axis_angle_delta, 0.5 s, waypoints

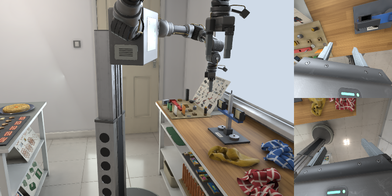R 459 -420 558, 0 0 -100, 48 -88 0, 110. L 467 341 263, -1 3 -100, -2 -100 -3, 63. Base. Camera 420 -1325 629, -22 94 -26, 97 23 0

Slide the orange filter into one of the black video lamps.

right position: 0.0 -0.1 0.0
left position: -6.3 5.4 -1.7; rotation: -0.04 0.02 -1.00 22.3; gripper: 4.6
